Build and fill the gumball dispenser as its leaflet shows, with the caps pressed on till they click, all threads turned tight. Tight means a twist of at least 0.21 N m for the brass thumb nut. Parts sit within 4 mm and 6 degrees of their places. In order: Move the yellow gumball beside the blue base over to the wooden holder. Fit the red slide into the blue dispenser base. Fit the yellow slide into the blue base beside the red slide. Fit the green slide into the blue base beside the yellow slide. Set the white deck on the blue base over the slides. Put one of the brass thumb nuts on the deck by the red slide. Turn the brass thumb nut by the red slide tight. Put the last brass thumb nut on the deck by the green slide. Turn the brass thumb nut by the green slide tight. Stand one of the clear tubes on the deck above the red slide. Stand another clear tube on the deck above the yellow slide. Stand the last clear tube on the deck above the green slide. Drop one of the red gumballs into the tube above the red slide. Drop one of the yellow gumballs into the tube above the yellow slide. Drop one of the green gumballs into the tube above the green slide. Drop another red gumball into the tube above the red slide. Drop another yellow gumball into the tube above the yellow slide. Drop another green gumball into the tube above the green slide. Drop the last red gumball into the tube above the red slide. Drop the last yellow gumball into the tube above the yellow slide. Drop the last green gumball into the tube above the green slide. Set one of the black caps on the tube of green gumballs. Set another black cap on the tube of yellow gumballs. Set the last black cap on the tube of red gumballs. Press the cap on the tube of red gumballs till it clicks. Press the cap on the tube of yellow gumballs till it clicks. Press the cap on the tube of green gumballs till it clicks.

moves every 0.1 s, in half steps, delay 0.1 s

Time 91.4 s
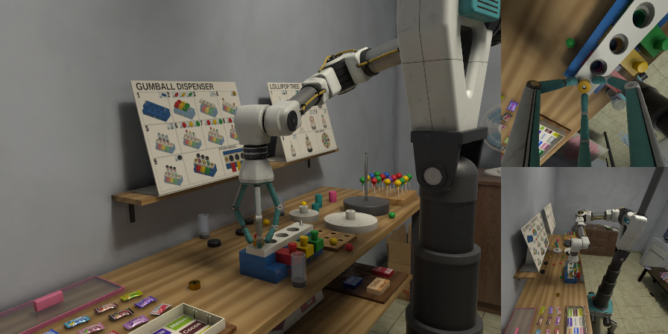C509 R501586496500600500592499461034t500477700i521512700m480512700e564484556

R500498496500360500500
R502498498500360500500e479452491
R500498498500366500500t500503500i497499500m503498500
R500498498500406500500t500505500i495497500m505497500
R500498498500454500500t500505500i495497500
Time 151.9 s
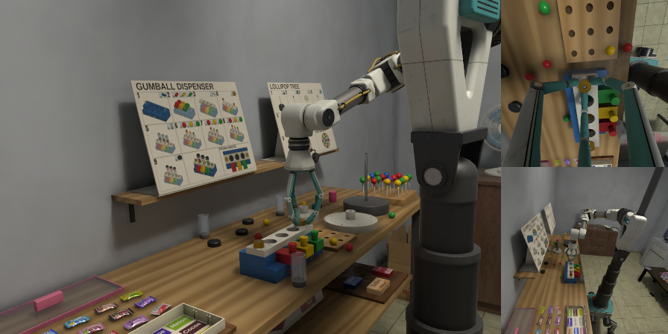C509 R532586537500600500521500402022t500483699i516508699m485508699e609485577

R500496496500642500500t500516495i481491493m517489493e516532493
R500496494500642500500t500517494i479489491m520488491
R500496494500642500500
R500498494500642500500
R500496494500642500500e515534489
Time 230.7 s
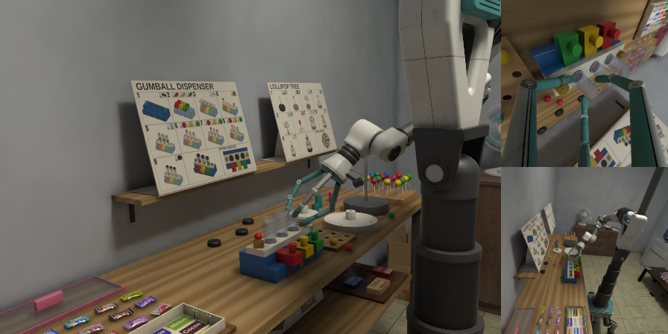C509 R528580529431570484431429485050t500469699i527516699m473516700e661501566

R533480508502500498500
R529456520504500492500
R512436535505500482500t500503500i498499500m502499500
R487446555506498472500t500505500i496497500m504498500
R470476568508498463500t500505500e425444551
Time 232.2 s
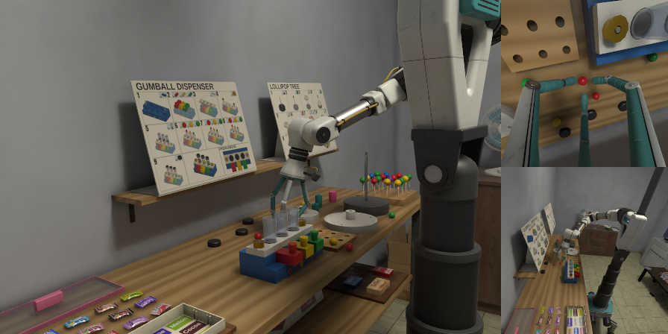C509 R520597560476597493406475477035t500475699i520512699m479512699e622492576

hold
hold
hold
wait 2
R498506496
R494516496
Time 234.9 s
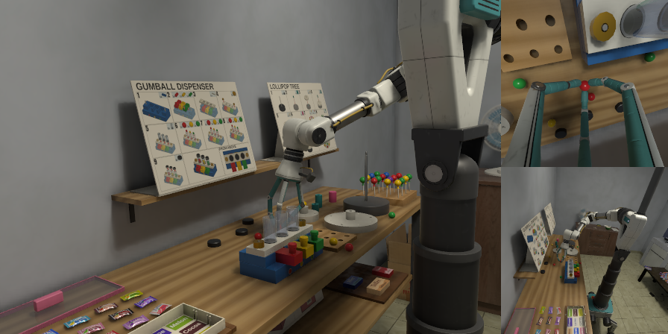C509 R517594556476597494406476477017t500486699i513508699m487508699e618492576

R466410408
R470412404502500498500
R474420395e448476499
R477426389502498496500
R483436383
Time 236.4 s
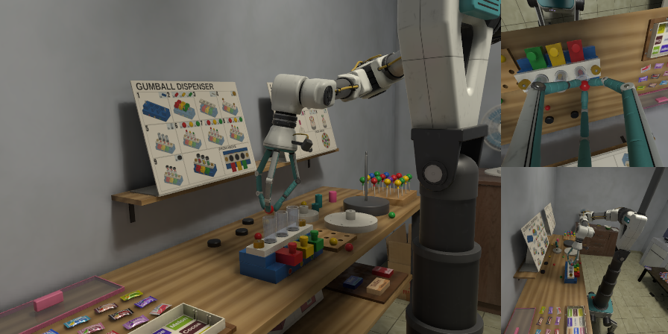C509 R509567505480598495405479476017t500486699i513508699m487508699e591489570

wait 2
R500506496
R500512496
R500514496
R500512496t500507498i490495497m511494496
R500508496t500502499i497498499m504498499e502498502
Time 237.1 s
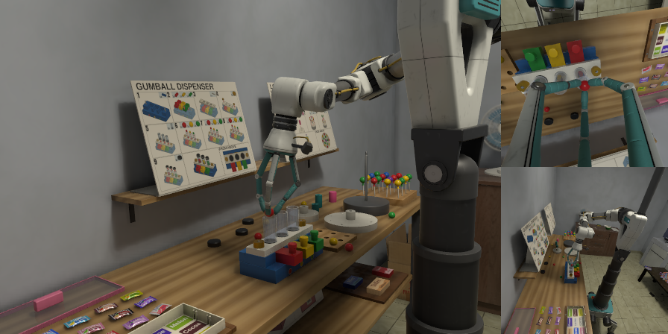C509 R509570505480598495405479476017t500486699i513508699m487508699e591490570

Rt500499500i501500500m499500500
Rt500499500i501500500m499501500
Rt500498500i501501500m498501500
Rt500498500i502501500m498501500
Rt500495500i504503500m496502500
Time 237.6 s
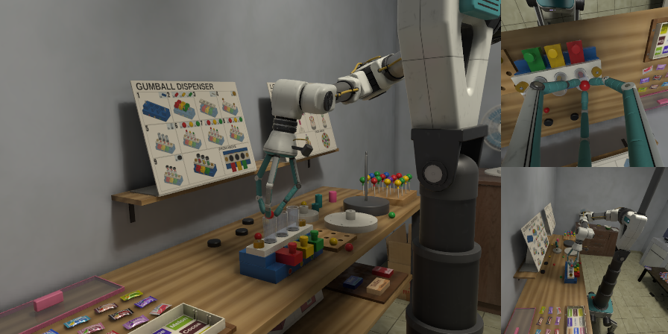C509 R509570505480598495405479476022t500483699i515509699m485509699e590490570

hold
Rt500496501m497501500
hold
R500500498i501500500
R500494506
R501484522504502500500
R501478550506502500500t500498500i501501500m498501500
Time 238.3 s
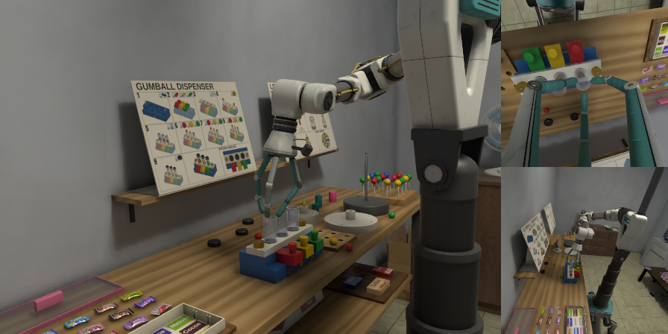C509 R509570505480598495405479476032t500477700i520511700m480511699e591490570

R501484582512502497500
R501498610514502497500i501501500
R499516624514502497500
R500530628512502497500
R502542626512500499500e545494513
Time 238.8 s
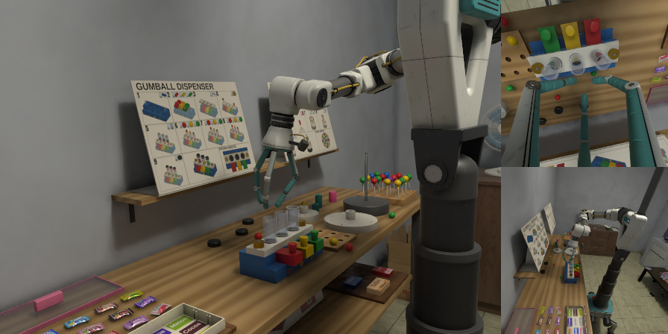C509 R509569523481598502405482476036t500476700i521512700m479512700e597485574

R503546624510500499500
R503548624510500499500
R503550624510502499500
R503550624510502499500
R503550624510502499500
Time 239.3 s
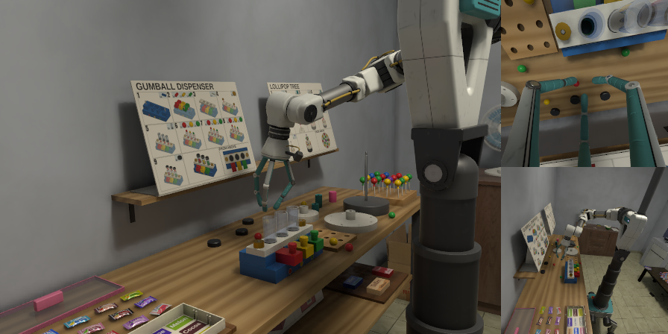C509 R509579551482598509404485475036t500476700i521512700m479512700e605485576

R503548624510502497500e512506501
R506548626510500499500e504508500
R506548626508500500500e504506500
R507544624506500500500
R507542620
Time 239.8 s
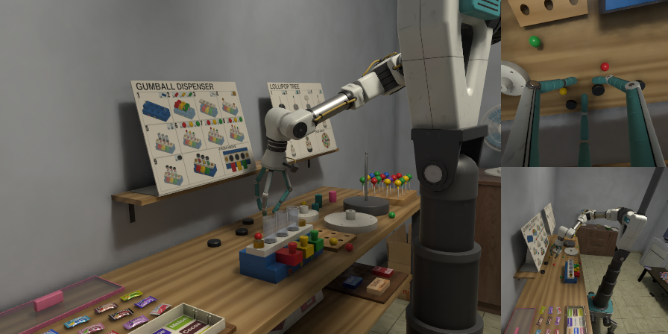C509 R510590581483597515404487475036t500476700i521512700m479512700e607487576

R506540600504500500500
R502542570
R500534538
R499520516
hold
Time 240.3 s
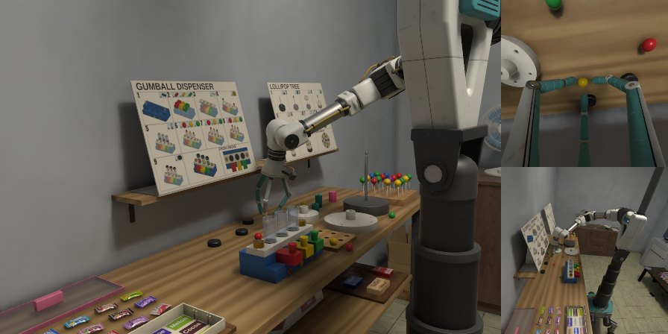C509 R510599598483597517404488475036t500476700i521512700m479512700e605490575

hold
hold
R500498496
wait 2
R498508498
R496516500
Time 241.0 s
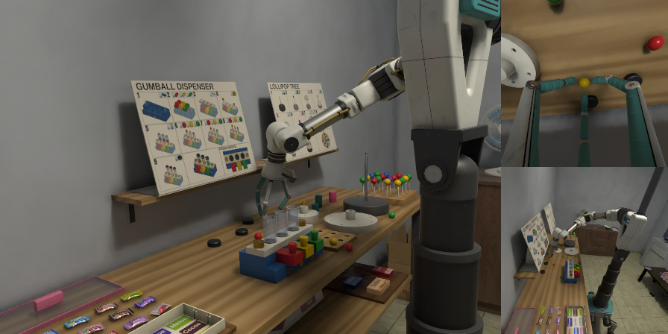C509 R510600599483597517404488475036t500476700i521512700m479512700e605491575

R494524502
R496524502t500503500i497498500m503499500
R498518502t500509500i493496500m507496500
R498510498t500512500i490494500m510494500
R498502498t500505498i494497498m506497498
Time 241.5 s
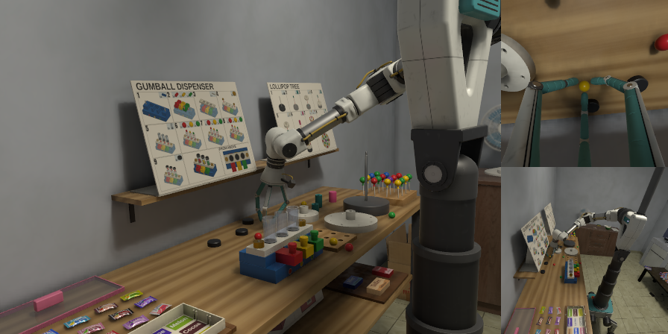C509 R509605599483597517404488475025t500482700i517510700m483510700e603493573

Rt500501500i499499500m501499500
Rt500505498i494496497m506496497
Rt500510498i489494497m511494497
Rt500512496i485492495m515492495
hold
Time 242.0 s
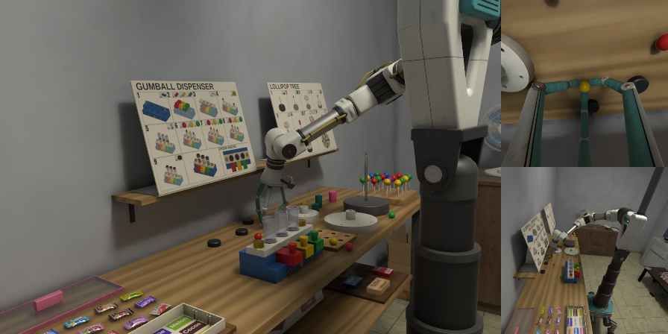C509 R509605599483597517404488475019t500485699i514508699m486509699e603494573

Rm514491495
hold
hold
R502478494
R505458484e513476511
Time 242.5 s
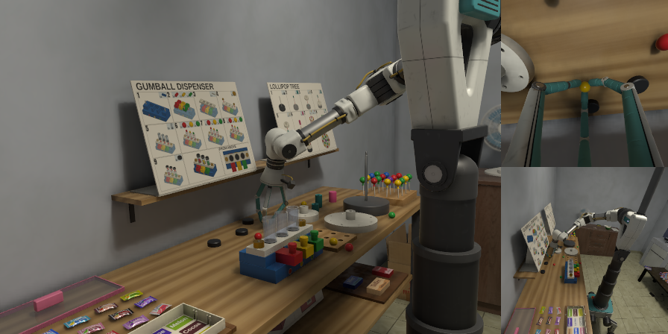C509 R509605599483597517404488475018t500486699i513508699m486508699e603493573

R506442460e521468515
R508442429e525472515
R508446401e523480511
R509448385e519484509
R509446377
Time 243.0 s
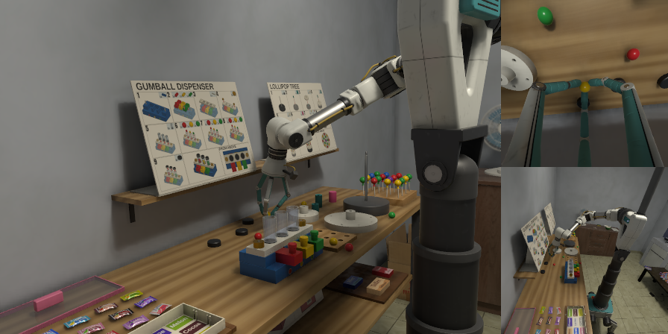C509 R510595588483597518404488475018t500486699i513508699m486508699e607489576

R509446377
R509444377498500498500
R509442379
R509440379
R507438379498500498500e478484499
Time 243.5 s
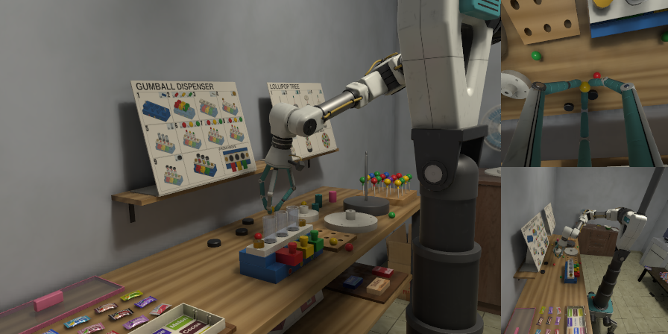C509 R513582560483597517404488475018t500486699i513508699m486508699e608486577

R507436379e470482498
R507436381498500496500
R509444379
R511452377t500509497m515492494
R511462375
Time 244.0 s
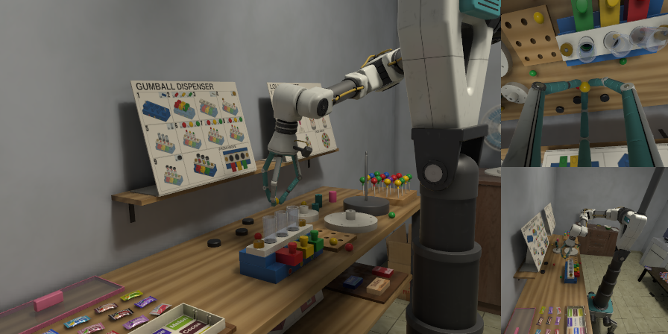C509 R515571538485597516404489475018t500486699i513508699m486508699e602483576

R511472379498500498500
R510488401e455510483
R508502429
R504506462
R503504482
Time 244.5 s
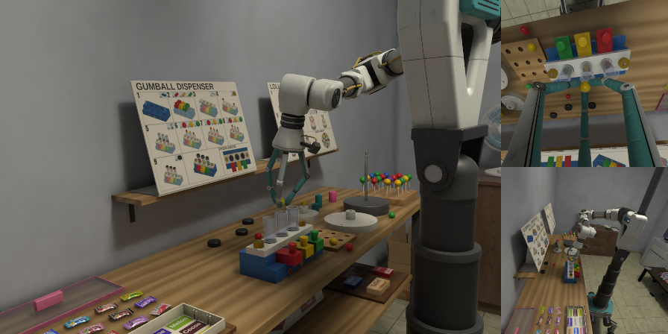C509 R517568518485598516404490476018t500486699i513508699m486509699e591486572

R502500492
hold
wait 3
R498504496
R496508496
R496510496
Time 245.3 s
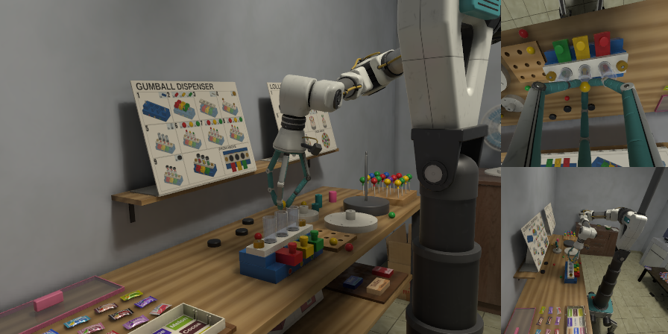C509 R517569516486598515404490476018t500486699i513508699m486509699e590487571

R498508496t500507498i489495496m511494496
Rt500502500i496498499m504498499
R500504496t500499500i501500500m499500500
Rt500499500i501501500m499501500
Rt500498500i502501500m499501500
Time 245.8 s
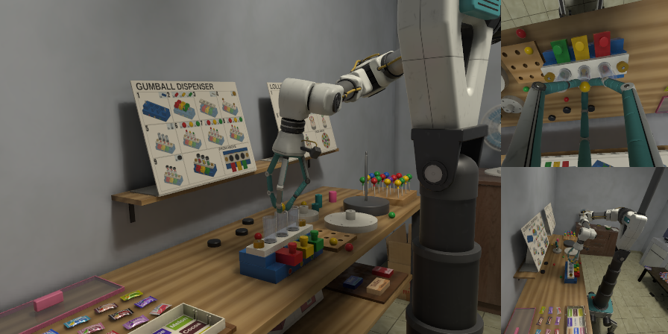C509 R517570516486598515404490475020t500485699i514508700m485509699e590488570

R500498498t500498500i502501500m498501500
Rt500495500i504502500m496502500
Rt500495500
Rt500496500m498501500
hold
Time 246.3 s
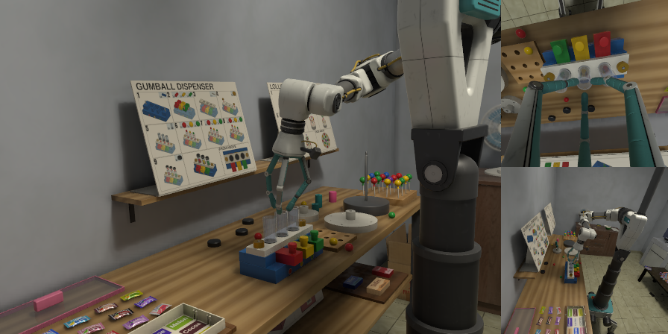C509 R517571516486598515404490475031t500479699i519511700m481512699e590488570

Rt500499500
R494490496
R484476495496498496500
R460474496491492490500t500498500i502501500m498500500
R428486498483486485500
R406516502479482479500
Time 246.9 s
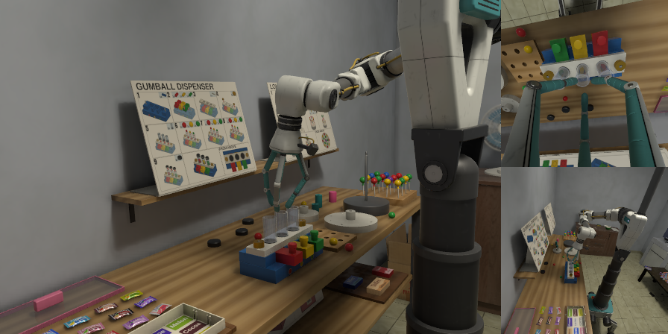C509 R515568516487598513404491474033t500477699i520511700m480512699e588486570

R396546506475480477500
R403574512475480477500
R415594515473480478500
R435606520475480477500
R451610521475480479500
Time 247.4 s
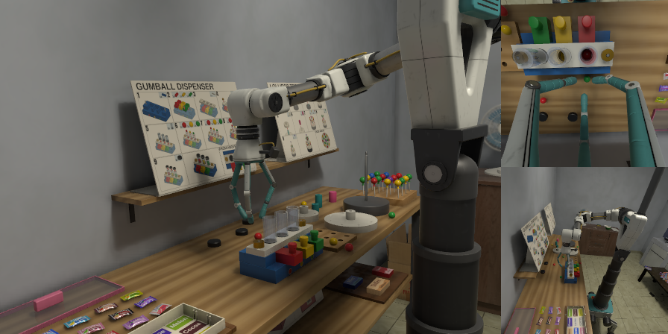C509 R496578516503600495408501462036t500475699i521512700m479512699e574488561

R471600518481484483500
R487580509487490491500e467536456
R496554502494494496500
hold
R502510500
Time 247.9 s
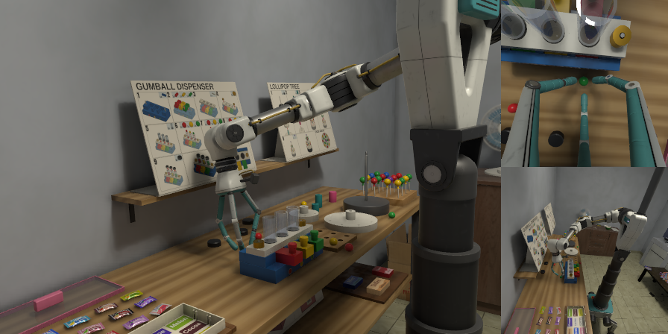C509 R490598518516597483412506452036t500475699i521512700m479512699e564497550

hold
hold
hold
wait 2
R502508496500500498500t500501500i498499500m502499500
R504520494t500505499i493496498m507496498
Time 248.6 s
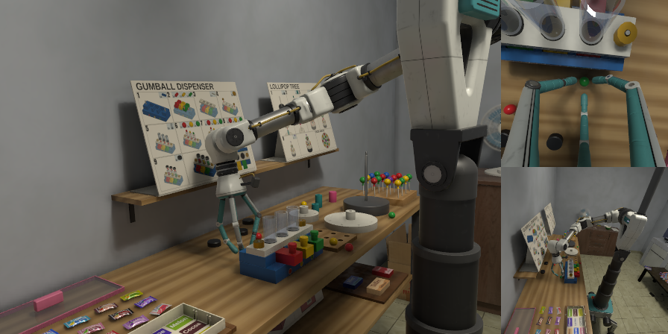C509 R491599519516597483413506451036t500475699i521512700m479512699e564498550

R506528492t500502500i498499500m502499500
R506528492t500502499i497498499m503499499
R504518492t500506499i493496498m507497498
R502510494t500504501i497498501m503499501
R500504496t500508501i498499501
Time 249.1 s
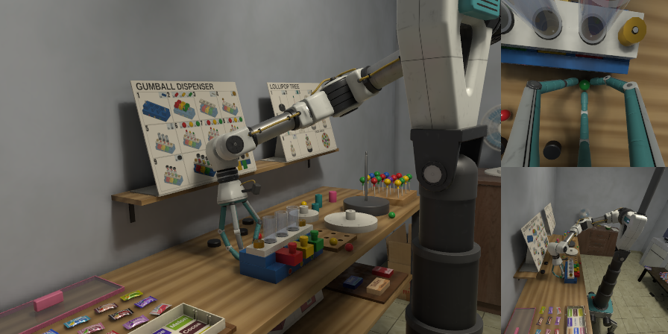C509 R492604518517597482413507451025t500480698i515509698m484509698e564501548

Rt500499500m499500500
Rt500502498i493496497m506497498
Rt500503497i489493495m508495496
Ri492495496m506497498
Rm506497498
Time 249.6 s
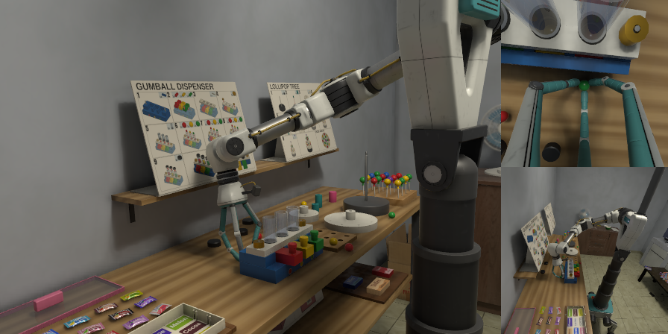C509 R492605518517597482413506451019t500482698i513507698m486507698e564501547

Ri493497498m506498498
hold
R502486498i493496498
R504464500
R514438505t500504499i492495497m507498498
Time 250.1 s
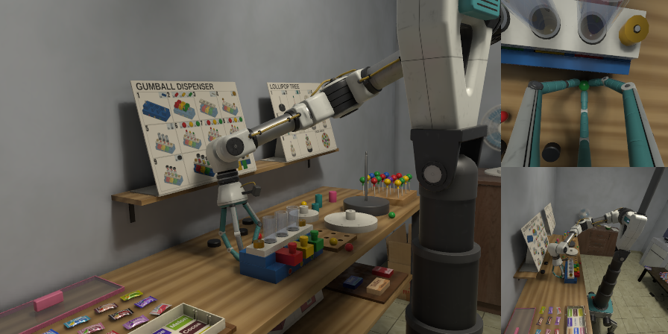C509 R492605518517597482413507451019t500483698i513508698m486507698e564501548

R533416516
R552402527502500500500t500505499e552444569
R566394534i491495497m507497498
R574388536m508497498
R580388533502500500500t500506498i489494496m509496497
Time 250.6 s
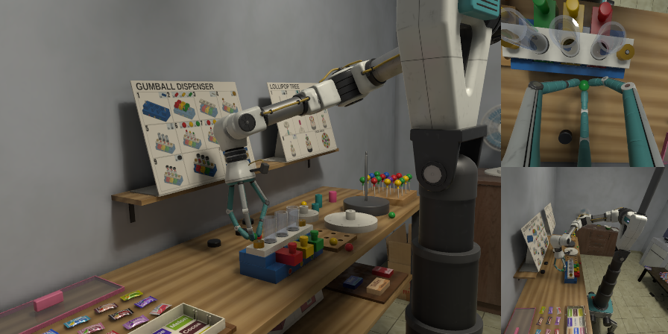C509 R499588522516597483413506452019t500483698i513508698m487508698e572492559

R590398525t500507498i488493495m510496497
R603414514502500502500
R601440506e591462547
R584468501502500500500
R554490497
